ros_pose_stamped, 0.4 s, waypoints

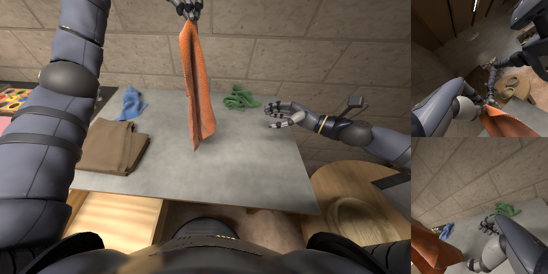R 481 -232 1020, 9 93 -35, 100 -9 0, 70, tips 15 4 124, 21 89 125, 4 89 126, -12 90 122, -28 91 108. L 505 32 1292, -22 -45 -86, 37 78 -50, 0, tips 15 -40 125, 21 -51 126, 4 -52 126, -12 -47 122, -28 -49 109. Base. Head 0 53. Camera 125 0 1365, 61 0 -80, 0 -100 0
right_pose: {position: {x: 0.4806, y: -0.2318, z: 1.0205}, orientation: {x: -0.607, y: -0.553, z: -0.422, w: 0.385}}
right_gripper: {position: 0.0699}
right_thumb: {thumb_x: 0.0149, thumb_y: 0.0042, thumb_z: 0.1242}
right_index: {index_x: 0.0213, index_y: 0.0890, index_z: 0.1252}
right_middle: {middle_x: 0.0039, middle_y: 0.0892, middle_z: 0.1255}
right_ring: {ring_x: -0.0124, ring_y: 0.0896, ring_z: 0.1217}
right_little: {little_x: -0.0276, little_y: 0.0915, little_z: 0.1082}
left_pose: {position: {x: 0.5053, y: 0.0317, z: 1.2925}, orientation: {x: -0.213, y: -0.942, z: 0.254, w: 0.057}}
left_gripper: {position: 0.0000}
left_thumb: {thumb_x: 0.0151, thumb_y: -0.0400, thumb_z: 0.1247}
left_index: {index_x: 0.0213, index_y: -0.0508, index_z: 0.1258}
left_middle: {middle_x: 0.0042, middle_y: -0.0516, middle_z: 0.1261}
left_ring: {ring_x: -0.0124, ring_y: -0.0473, ring_z: 0.1218}
left_little: {little_x: -0.0280, little_y: -0.0493, little_z: 0.1093}
base: {forward: 0.0000, left: 0.0000, turn_left: 0.000}
head: {pan: 0.000, tilt: 0.919}

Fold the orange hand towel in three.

right_pose: {position: {x: 0.4806, y: -0.2321, z: 1.0205}, orientation: {x: -0.607, y: -0.553, z: -0.422, w: 0.385}}
right_gripper: {position: 0.0694}
right_thumb: {thumb_x: 0.0150, thumb_y: 0.0042, thumb_z: 0.1242}
right_index: {index_x: 0.0212, index_y: 0.0892, index_z: 0.1252}
right_middle: {middle_x: 0.0039, middle_y: 0.0894, middle_z: 0.1255}
right_ring: {ring_x: -0.0124, ring_y: 0.0898, ring_z: 0.1217}
right_little: {little_x: -0.0274, little_y: 0.0908, little_z: 0.1081}
left_pose: {position: {x: 0.5062, y: 0.0317, z: 1.2929}, orientation: {x: -0.214, y: -0.941, z: 0.256, w: 0.058}}
left_thumb: {thumb_x: 0.0196, thumb_y: -0.0740, thumb_z: 0.1062}
left_index: {index_x: 0.0182, index_y: -0.0295, index_z: 0.1156}
left_middle: {middle_x: 0.0049, middle_y: -0.0407, middle_z: 0.1206}
left_ring: {ring_x: -0.0124, ring_y: -0.0479, ring_z: 0.1217}
left_little: {little_x: -0.0279, little_y: -0.0492, little_z: 0.1093}
base: {forward: 0.0003, left: 0.0000, turn_left: 0.001}
head: {pan: -0.001, tilt: 0.919}
